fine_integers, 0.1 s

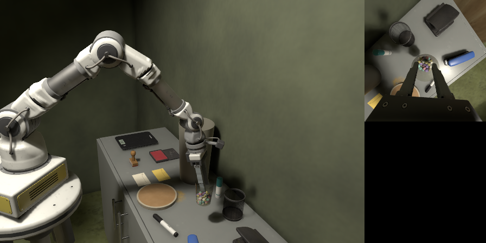R 255 -539 181, 0 -24 -97, -100 0 0, 36. Camera -599 -723 783, 88 28 -38, 32 -95 3
25540,-53879,18147,20880,-20987,2586,3574

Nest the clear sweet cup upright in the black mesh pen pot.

27579,-56008,18294,21083,-20797,2616,4073
